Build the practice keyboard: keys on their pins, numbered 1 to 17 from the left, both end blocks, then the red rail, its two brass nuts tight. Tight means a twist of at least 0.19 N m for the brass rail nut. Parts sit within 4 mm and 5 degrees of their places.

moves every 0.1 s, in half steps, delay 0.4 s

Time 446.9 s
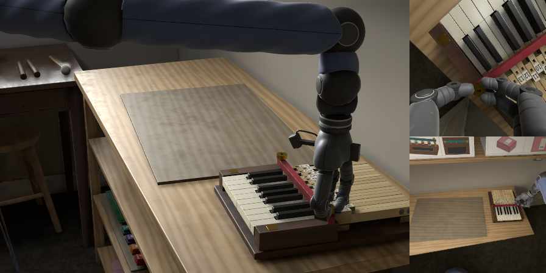C522 R560661548500600501554499584011t500482657i515515659m485515659e452560547

R493496506500592500500e509506512
R495496505500590500500e510506514
R495496505498580500500e512496515
R495494505498562500500e510486514
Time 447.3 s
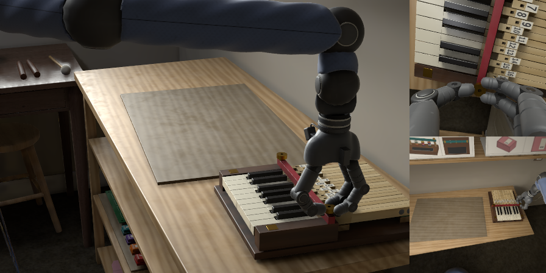C522 R559661548499600501596500529010t500483657i515515659m485516659e452560547

R497496505500536500500
hold
hold
R497496503500520500500e509496512
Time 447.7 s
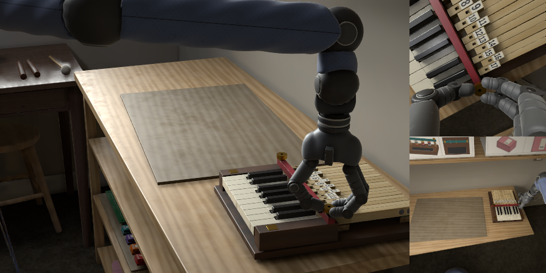C522 R559661548499600501594501466010t500483657i515516659m485516659e452559547

R497494503500542500500e510486514
R497494503498550500500e513486519
R497494503498546500500
R497494503500528500500
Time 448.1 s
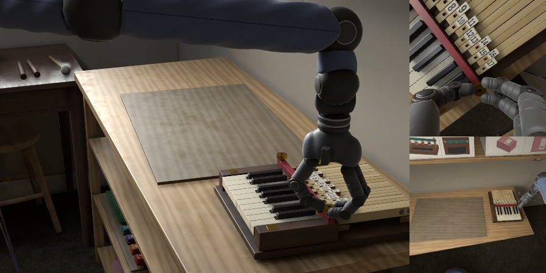C522 R559661549499600501589501454010t500483657i515516659m485516659e452557547

hold
Rm500490495
hold
hold
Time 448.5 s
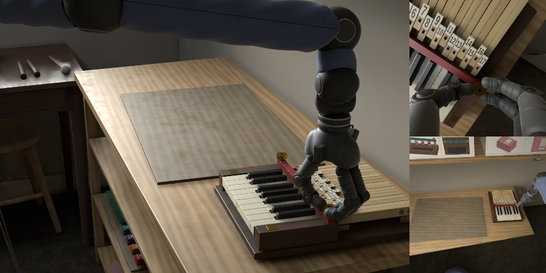C522 R559661549499600501568501427010t500483657i515516659m485516659e452554548

R497496503500520500500
R497496503500542500500
R495494503500550500500t500508496i500493497m500491496
R494496501500546500500t500509495i500492496m500491495
R494496501500528500500i500491496m500490495
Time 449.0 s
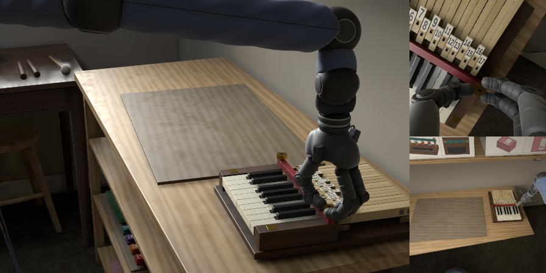C522 R559661549499600501562501422010t500483657i515516659m485516659e452554548

hold
R494496501500502500500
hold
hold
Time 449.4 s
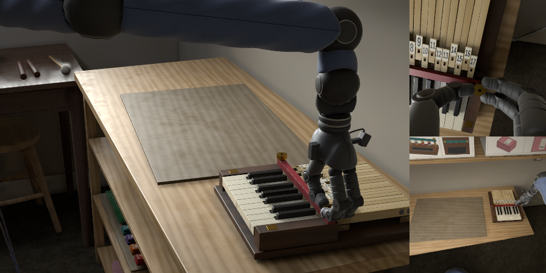C522 R560661549499600501537502407010t500483657i515516659m485516659e452556547

Rt500505497i500495498m500495497
R494494501500498500500t500501500i500499500m500499500
Rt500498500i500501500m500501500
R494496501500492498500t500497500i500503500m500503500
R494496501500470498500t500496500i500503500m500504500
R494496500500446500500t500494500i500506500m500506500e513492517
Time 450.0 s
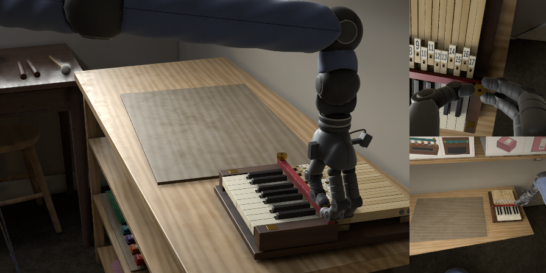C522 R560661549499600501535502406011t500483658i515516659m485516659e452556548

R496496501500424500500i500506500
R496496501500408498500i500505500
R496496499501404498500i500501500
R498496499502402500500e513490519
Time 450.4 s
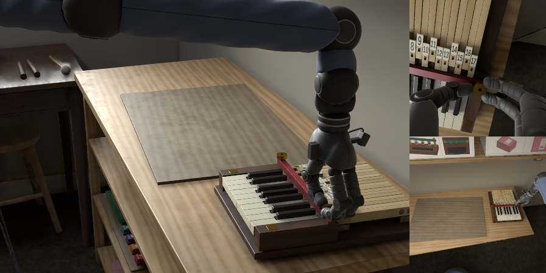C522 R559661549500600501544501410018t500480658i515520660m485519660e451556547

R498496499500402500500
R499494502500400498500t500500501m500501501
R498494500500400498500
R498494499500402500500e514490521
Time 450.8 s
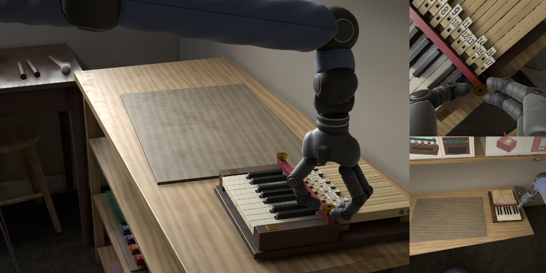C522 R559661549500600501590501456027t500475658i515525660m485523660e451553547

R498496500500404500500
R498494500500402500500
R498496500500400500500e511488520
R498494500500402498500
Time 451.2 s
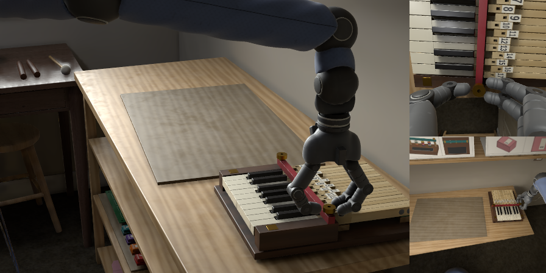C522 R559661548500600501595500531027t500475659i515525660m485524660e452549548

R498494500500402498500
R498496500500400500500e518486528
R499496502500400500500
R501494504500402498500
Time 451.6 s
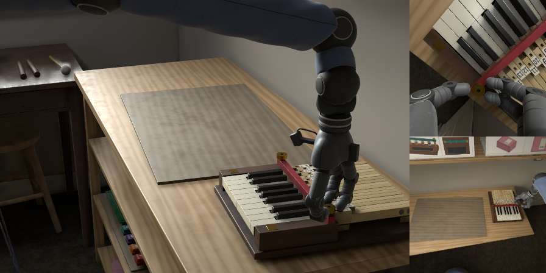C522 R559661548499600501548499588027t500475659i515525660m485524660e453544550

R499494502500404498500
R498494500500406500500
R496496501500406500500
R497498503500406500500
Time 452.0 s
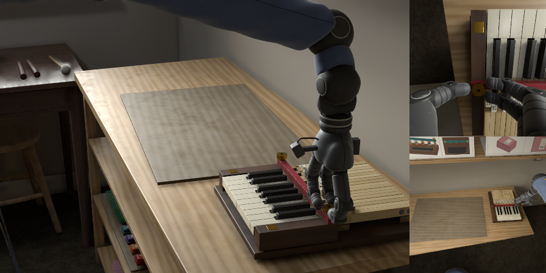C522 R560661548499600501473499596027t500475659i515525660m485524660e453539553

R497496503500408498500
R497496503500406498500
R497496503500406500500
R497496503500408500500
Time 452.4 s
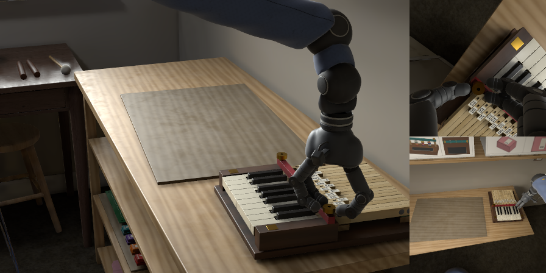C522 R560661548499600501415499553027t500475659i515525660m485524660e454537554

R497496503500406500500
R495496503500406500500
R495496503500406500500
R494494501502406500500
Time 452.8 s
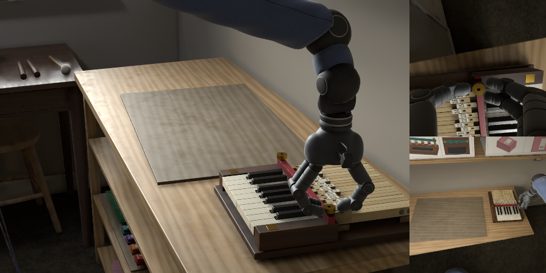C522 R560661549500600501401500484027t500475659i515525660m485524660e454537554

R494494501502406500500t500504498i500497499m500497499
R496496501500408498500t500503500i500496501m500497500
R496496501500420498500t500504498i500497499m500496499e509528502
R494496501500436500500t500500501i500499501m500499501e508536500
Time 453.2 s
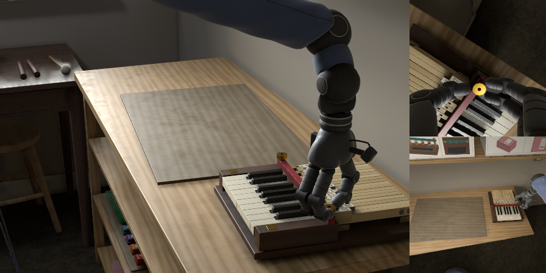C522 R560661549499600501437500423027t500475659i515525660m485524660e454537554

R494498500500464500500t500502499i500498499m500498499
Rt500498501i500500501m500500501
Rt500499500m500501500
R497494503500500500500t500499501
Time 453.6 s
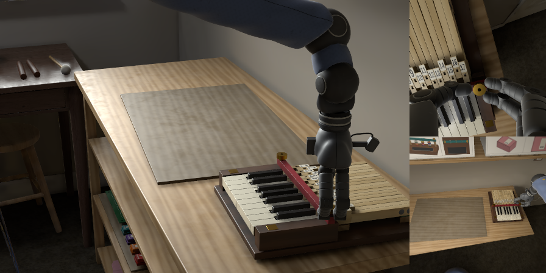C522 R560661549500600501500501400021t500478658i515522660m485521660e453538553

hold
Rt500504500i500496500m500496500
Rt500505500i500495500m500495500e510522508
R496496501t500505500i500495500m500495500
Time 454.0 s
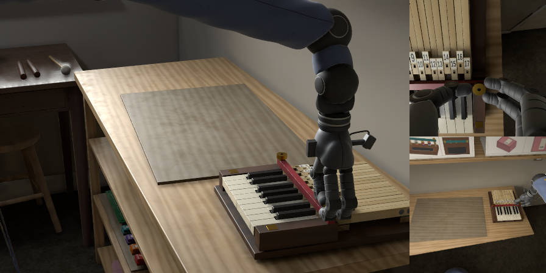C522 R559661549500600501516501401021t500477658i515521660m485520660e453539552

Rt500499500i500499499m500500499
Rt500504497i500496497m500497498
Rt500509494i500492495m500493496
Ri500492496
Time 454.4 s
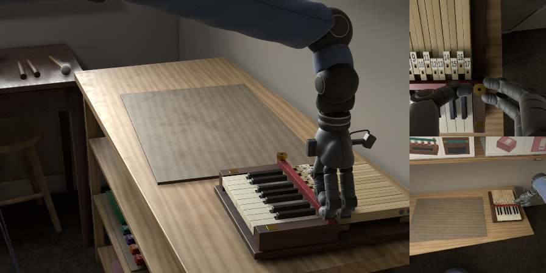C522 R559661549500600501516501401016t500480659i515519661m485518660e453540552

Rt500508496m500494498
Re510522508
R496494501500502500500m500494498
R496496501500506500500t500508496i500493497
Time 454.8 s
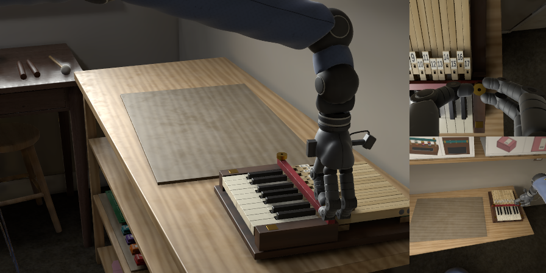C522 R559661549500600501516501401013t500482657i515517659m485516659e453541551

R496496501500528500500i500493497
R496496501500554500500t500509495m500493497
R496496501500576500500i500492497
R496496501500590500500t500510494i500491496m500492496
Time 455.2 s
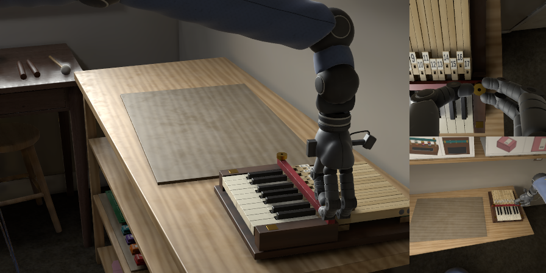C522 R559661549500600501514501401012t500482658i515517659m485516659e453542551

R496496501500584500500t500511494m500492496
R494496501500566500500i500491496
R494496501500536500500
R494496501500512500500
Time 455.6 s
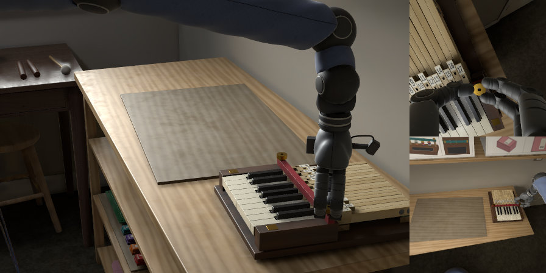C522 R560661549500600501461501408012t500482657i515516659m485515659e453546550

hold
hold
R494496501500522500500
R494496500500542500500
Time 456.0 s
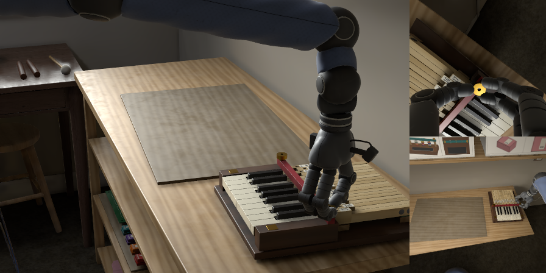C522 R560661549500600501435501424011t500482657i515516659m485515659e453548549

R494496500500548500500
R494496501500548500500
R492496502500530500500
hold
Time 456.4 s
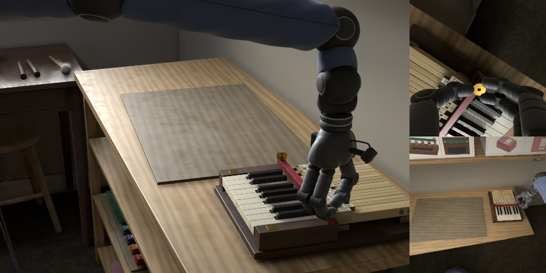C522 R560661549500600501427501432011t500482658i515516659m485515659e453549549

hold
R492496502498522500500
R494496501498542500500
R494496501500550500500
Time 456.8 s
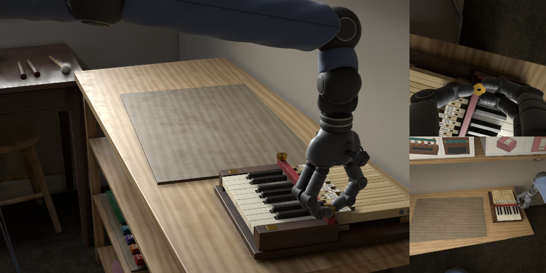C522 R560661549500600502411500454011t500482658i515516659m485515659e453550549

R492496500500548500500
R492496500500530500500e506506509
hold
R492496502
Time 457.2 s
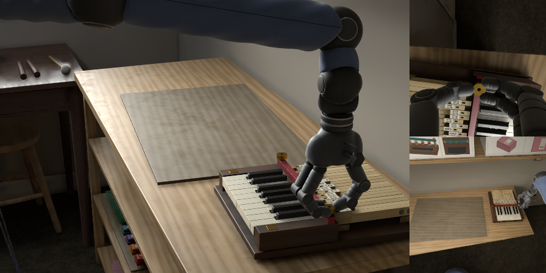C522 R560661549499600501404500473011t500482658i515516659m485515659e453551549

hold
hold
R492496502500522498500
R492496502500544498500
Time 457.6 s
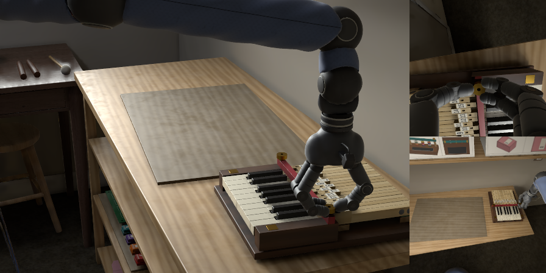C522 R560661548499600501400499491012t500481658i515516659m485515659e453552549

R492496500500550500500
R492496502498548500500e512508515
R492496502498530500500t500513493i500493497
R492496502500512500500
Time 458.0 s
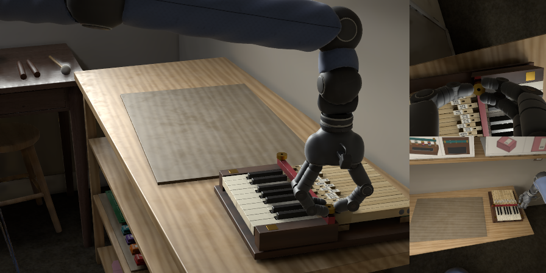C522 R560661548500600501400500506012t500481658i515516659m485515659e452552548

hold
hold
R492496502500522500500
R492496502500542500500
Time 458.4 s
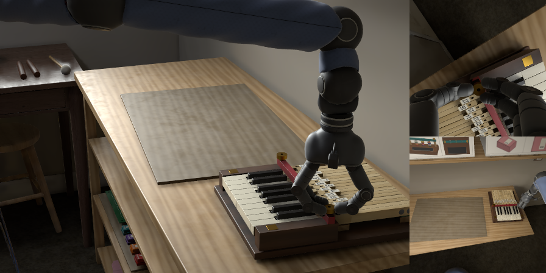C522 R560661548499600501404499529012t500481658i515515659m485515659e453552549

R493496504500548498500e509506510
R493496504500546498500e509496512
R495496505500530500500i500497499m500491496e509506512
hold
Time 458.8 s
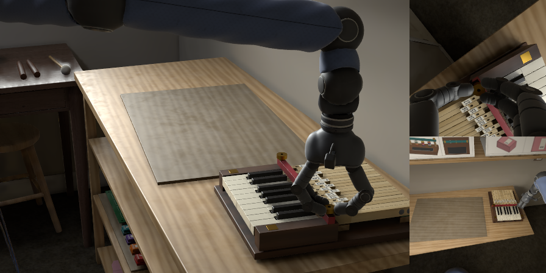C522 R560661548499600501408499539011t500481658i515514659m485515659e453553549

hold
hold
Rt500510495m500494497
Rt500503498i500499499m500498499
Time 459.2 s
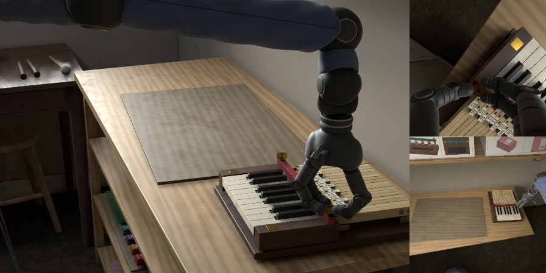C522 R560661548499600502422499563010t500481658i515513659m485516659e452552549

Rt500499500i500501500m500501500
Rt500498500i500502500m500502500
Rt500498500i500503500m500503500
Rt500497500i500504500m500504500
Rt500495500i500510501m500506501
Rt500495500i500508501
R496496501t500498501
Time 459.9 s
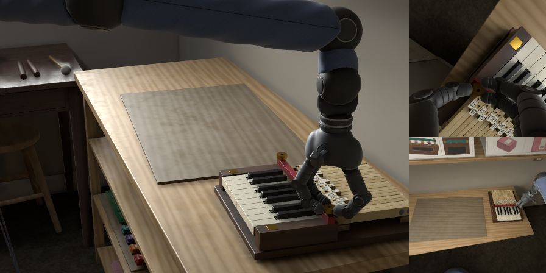C522 R560661548500600502422499563014t500479658i515514659m485517659e452552549

hold
Rt500501500m500501500
hold
Rt500501500
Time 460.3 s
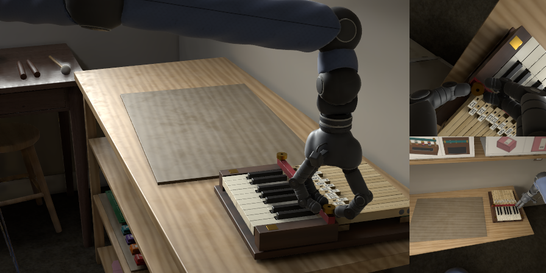C522 R560661548500600502422499563026t500474658i515523660m485522660e452552549

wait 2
R500496502498500499500t500501500i500499500m500499500
R502496501t500504498i500497499m500497499
R500494502498500500500t500505500i500495500m500495500
Rm500495500
Rt500503501i500496501m500496501
Rt500503500i500501500m500495500
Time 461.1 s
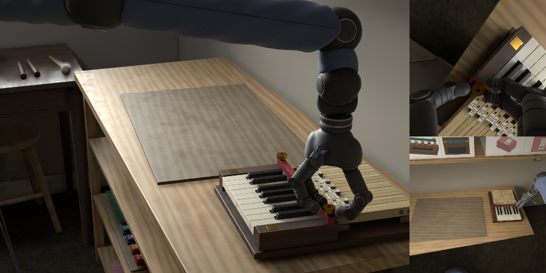C522 R560661548500600501422499563027t500475659i515524660m485524660e453552549

Rt500503500i500501500m500495500
Rt500498500m500495500
Rt500502498i500497499m500498499
Rt500507496i500493497m500495497
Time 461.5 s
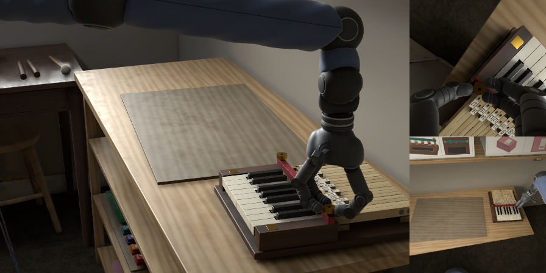C522 R561661548499600500422500563017t500480659i515520660m485518660e453552550

Rt500510495i500492496m500494496
R496496501t500508496i500493497
R496496501500502500500t500508496i500493498m500493497
R496494501500506500500
R494496501500516500500
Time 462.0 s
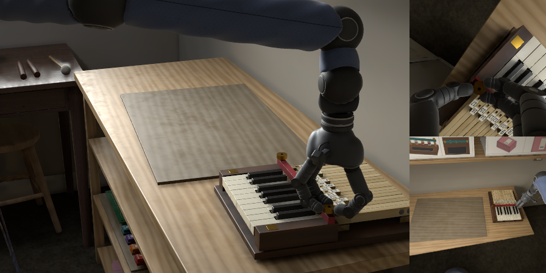C522 R561661548499600500422500563013t500481658i515519660m485515660e453552550

R494496501500526498500t500508496i500493497
R496496501500534498500t500509495i500493497m500492496
R496496501500534500500t500510494i500492496m500491495
R496496501500522500500t500512494i500491496m500490495
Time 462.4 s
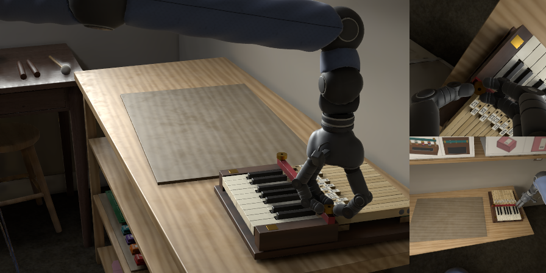C522 R561661548499600500424499565011t500482658i515518660m485514660e453553550

R497496503t500512493m500489494
hold
hold
R497496503500512500500e513496519
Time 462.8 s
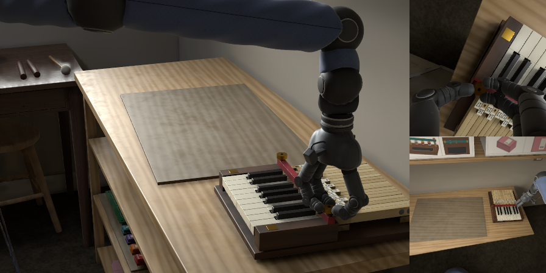C522 R561661548500600500440499580011t500482658i515517659m485515660e453554549

R497496503500524500500
R497494503500530498500
R497496503500528498500
R494496501500518500500
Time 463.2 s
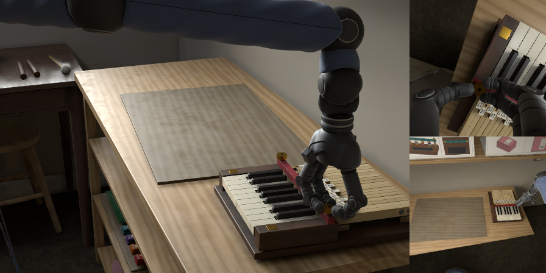C522 R561661548500600500442499581011t500482658i515517659m485514660e453554549

hold
hold
R497496503500514500500
R495496503500524500500e512508515
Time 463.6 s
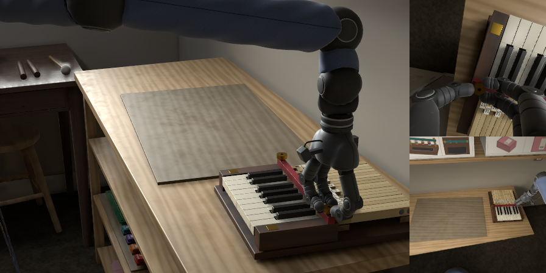C522 R561661548500600501458500591011t500482658i515517659m485514659e453553549

R495496503498528499500i500489495m500493497
R495496503498528499500
R492496502500518500500
Ri500488494m500496498
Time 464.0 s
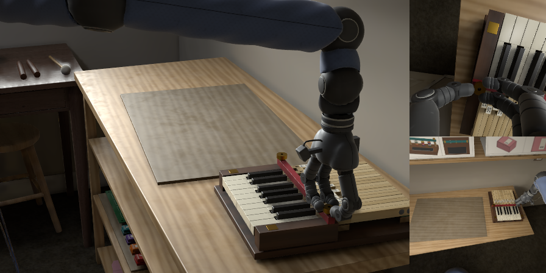C522 R561661548499600501463499593010t500482658i515518660m485512658e453553550

hold
hold
R493496504500512498500
R493496504500524498500e506502509
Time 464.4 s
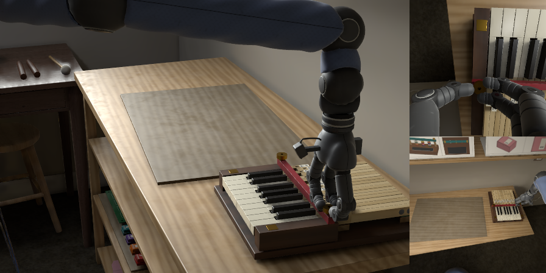C522 R561661548499600500480499598010t500482658i515518660m485510658e454553550

R492496502500528500500e510498514
R495496503500526500500e510502514
R495496503498516499500
hold
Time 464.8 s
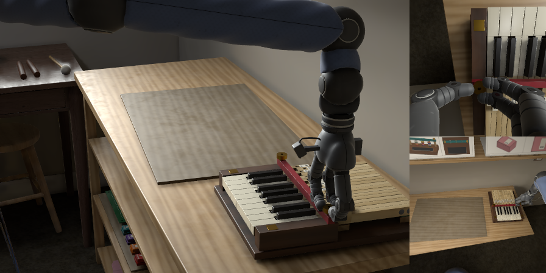C522 R561661548500600501486499599010t500482658i515517660m485511658e453554549

R497496503500502500500
hold
hold
Rt500510495i500493496m500495498
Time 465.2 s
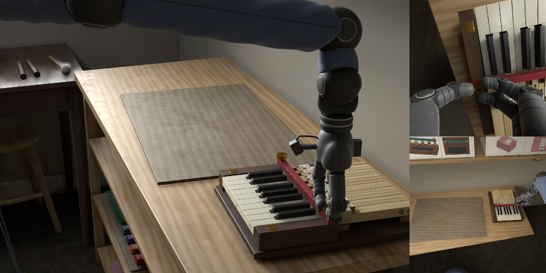C522 R560661548500600500501500600010t500482658i515516659m485512658e453552549

Rt500503499i500498499m500498500
Rt500499500i500501500m500501500
Rt500498500i500502500m500502500
Rt500497499i500503500m500503500
Rt500497500i500504500m500504500
Rt500494501i500507500m500509501
Rt500495500i500505500
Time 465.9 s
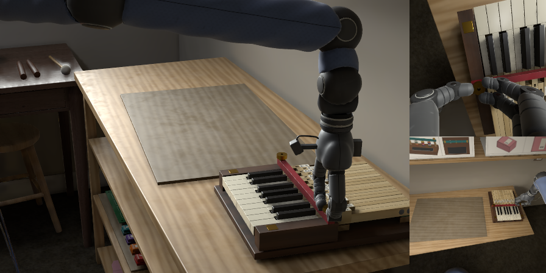C522 R560661548500600501501499600012t500480659i515517660m485513659e453552549

Rt500498500
hold
Rt500501500m500501500
hold
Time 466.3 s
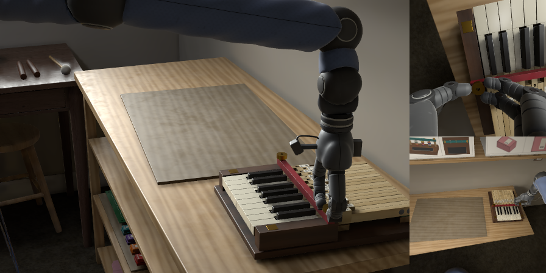C522 R560661548500600500501500600022t500476659i515522660m485518659e453552549

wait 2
R496484501
R495470503t500496500i500504500m500505500
R486460510t500489501i500510500m500511500
R476452519t500490501
R463444534
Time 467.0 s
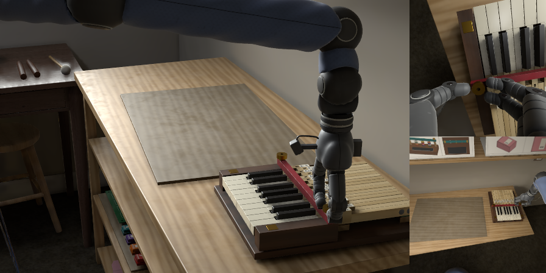C522 R560661548500600500501500600028t500474659i515524660m485524660e453552549

R451440544t500498500
R446438547t500500499e475472475
R447436549e475456482
R449438550e479452489
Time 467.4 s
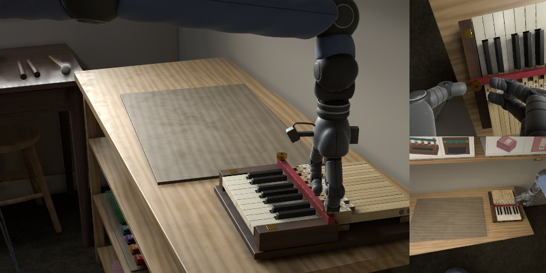C522 R558653550500600500501500600044t500466659i515532660m485532660e450548546

R448438548e479452491
R450440546e480450495
R455446541e483454498
R466460529e490468502
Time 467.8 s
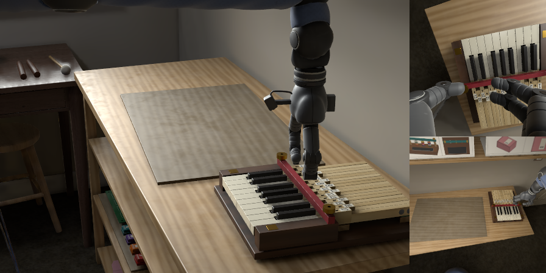C522 R548640559501600500501500600048t500464659i515534660m485535660e441541538

R480474518e500482506
R490488511e504492507
R495494505
hold
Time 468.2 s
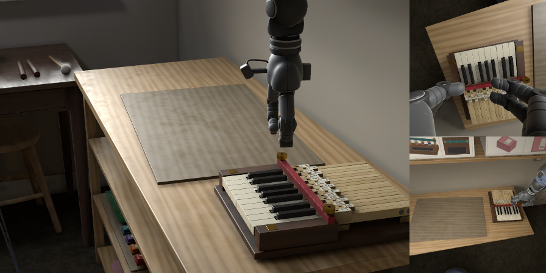C522 R537628569501600500501500600048t500464659i515534660m485535660e434530534

hold
hold
hold
R499496502
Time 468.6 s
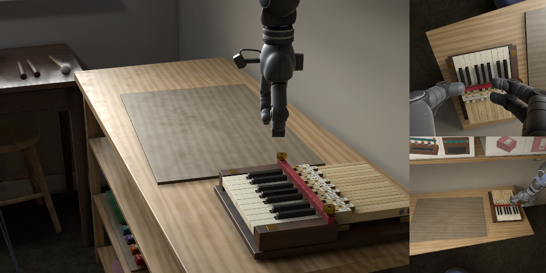C522 R535625571500600500501500600048t500464659i515534660m485535660e433527534

hold
hold
hold
hold
hold
